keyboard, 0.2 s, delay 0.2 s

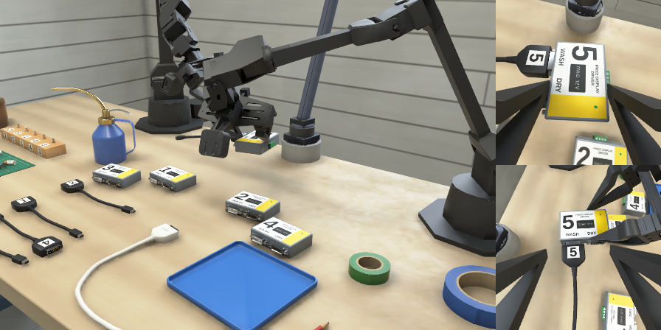R -43 253 1010, 58 73 -37, -49 -7 -87, 66. L 9 308 938, 33 75 58, 88 -3 -47, 59. Camera 1278, 0 37 93, 100 0 0

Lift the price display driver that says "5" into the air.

R> d1 L> x4
